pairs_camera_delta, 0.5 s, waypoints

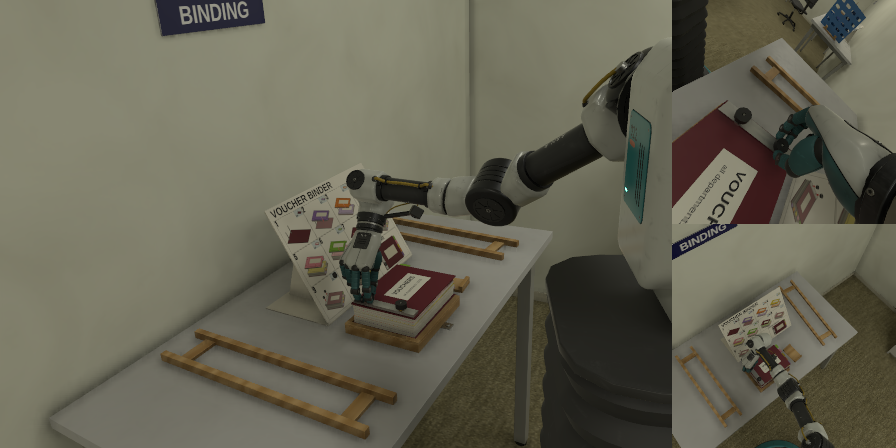R 73 154 1263, 9 93 35, -46 35 -81, 16, tips 16 33 123, 24 64 125, 5 64 124, -10 40 62, -21 39 56. Base. Camera 696, -9 -93 -36

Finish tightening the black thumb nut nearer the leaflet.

position x=+0 y=-1 z=-2 rotation rx=+1.7 ry=+14.8 rz=+5.7 grip=-15 thumb thumb_x=+3 thumb_y=+29 thumb_z=-14 index index_x=-3 index_y=-18 index_z=-6 middle middle_x=+0 middle_y=-17 middle_z=-7 ring ring_x=+0 ring_y=+0 ring_z=-4 little little_x=+0 little_y=+1 little_z=-4 | base forward=+0 left=+0 turn_left=+0.0
